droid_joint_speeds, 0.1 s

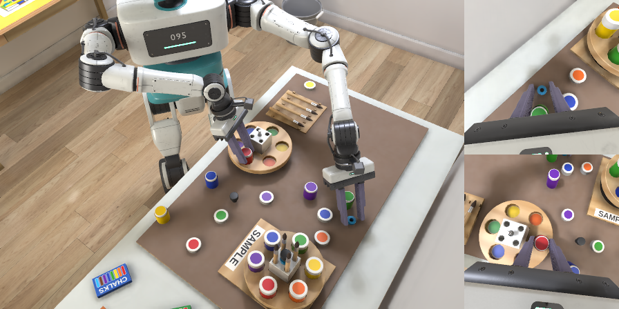R joints 108 1 -108 89 -84 58 -142, 464 126 841, 23 26 -94, 76 -65 0, 39. L joints 92 36 -108 52 -89 50 -158, 731 367 795, 50 3 -86, 6 -100 0, 39. Torso joints 246. Base. Camera 1188 -25 1790, -61 9 -79, 22 97 -6

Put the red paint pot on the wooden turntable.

[-0.03, -0.01, -0.02, 0.01, -0.04, -0.03, 0.02, 1.00, -0.04, -0.02, 0.00, -0.03, 0.00, -0.03, -0.01, 0.69, 0.001, 0.000, 0.000, 0.00]
